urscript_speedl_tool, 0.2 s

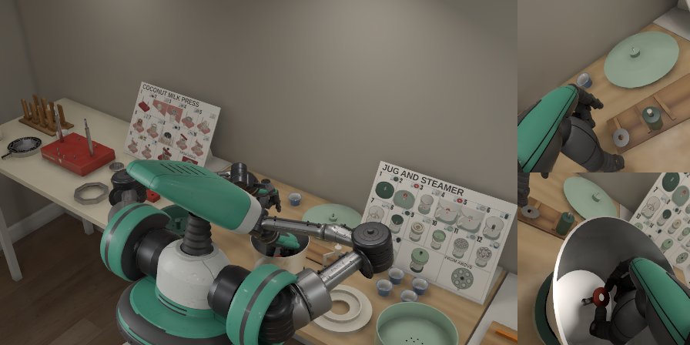R 47 1151 1310, -4 100 -4, 81 6 58, 13, tips 18 27 106, 17 65 108, 7 44 67, -10 41 60, -22 40 54. L 19 1146 1534, 9 99 -8, -61 -1 -79, 55, tips 15 0 124, 15 -95 127, 6 -44 75, -10 -40 66, -21 -39 60. Base. Camera 1234, -1 54 84, 100 2 0

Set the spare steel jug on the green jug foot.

speedl(in_tool([0.000, -0.001, 0.025, 0.08, -0.12, 0.01]), a=5) # right
rq_move(226) # right
set_thumb([0.000, 0.000, 0.000]) # right
set_index([0.000, 0.000, 0.000]) # right
set_middle([0.000, 0.000, 0.000]) # right
set_ring([0.000, 0.000, 0.000]) # right
set_little([0.000, 0.000, 0.000]) # right
speedl(in_tool([0.000, 0.000, 0.000, 0.00, 0.00, 0.00]), a=5) # left
rq_move(145) # left
set_thumb([0.003, -0.041, -0.051]) # left
set_index([0.001, 0.012, 0.000]) # left
set_middle([0.000, 0.000, 0.000]) # left
set_ring([0.000, 0.000, 0.000]) # left
set_little([0.000, 0.000, 0.000]) # left
set_base([0.000, 0.000, 0.00])
